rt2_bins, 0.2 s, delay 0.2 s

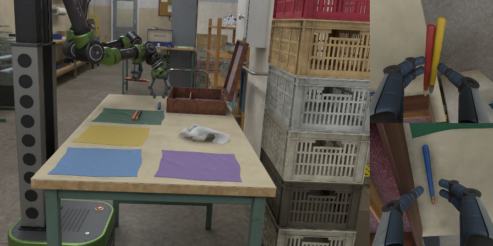R 463 146 911, 0 1 -100, -100 -2 0, 30, tips 0 -24 146, 12 23 147, -12 23 147. L 313 444 952, 0 0 -100, 26 97 0, 23, tips 0 20 145, 12 -20 146, -12 -20 147. Base. Camera 602 -1899 1286, 0 97 -25, 100 1 5

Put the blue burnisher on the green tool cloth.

0 128 131 125 129 122 129 197 128 129 128 128 128 128 128 128 128 128 128 128 128 128 128 238 128 128 128 128 128 128 128 128 128 128 128 128
